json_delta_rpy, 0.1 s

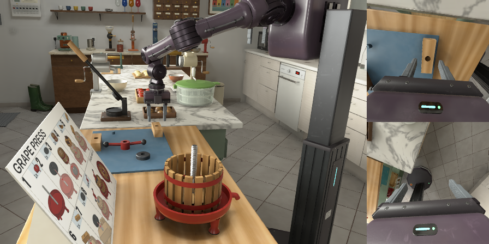R 422 -208 395, 0 0 -100, 0 -100 0, 110. L 459 408 77, 0 0 -100, -48 -88 0, 56. Base. Camera -629 1206 500, 72 -63 -31, -65 -76 3

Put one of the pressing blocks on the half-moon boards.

{"left": {"position": {"x": 0.0, "y": 0.4, "z": -11.1}}}
